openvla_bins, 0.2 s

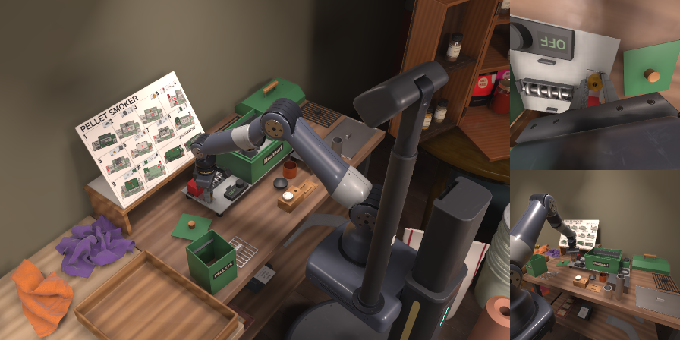R -164 90 1735, 1 75 66, -18 66 -73, 27. Base. Camera 1278, -1 -75 -66

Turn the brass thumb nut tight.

128 128 128 128 131 131 44 128 128 128
